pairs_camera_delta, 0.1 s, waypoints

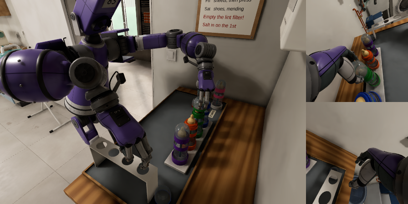R -51 133 421, 3 85 53, 74 35 -58, 64, tips 15 7 124, 24 86 125, 6 86 126, -10 40 66. L 210 1 718, 2 84 53, 4 -53 84, 49, tips 15 -16 124, 24 -80 125, 6 -80 125, -10 -43 56. Base. Camera 1477, -2 -85 -53

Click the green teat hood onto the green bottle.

R: position x=+0 y=-1 z=+0 rotation rx=+0.1 ry=-0.1 rz=-0.4 grip=+1 thumb thumb_x=+0 thumb_y=-1 thumb_z=+0 index index_x=+0 index_y=+0 index_z=+0 middle middle_x=+0 middle_y=+1 middle_z=+0 ring ring_x=+0 ring_y=+0 ring_z=+0 | L: position x=+0 y=+9 z=+7 rotation rx=-0.2 ry=+0.1 rz=-0.2 grip=-14 thumb thumb_x=+2 thumb_y=-29 thumb_z=-7 index index_x=-2 index_y=+15 index_z=-2 middle middle_x=+0 middle_y=+15 middle_z=-4 ring ring_x=+0 ring_y=+0 ring_z=+0 | base forward=+0 left=+0 turn_left=+0.0
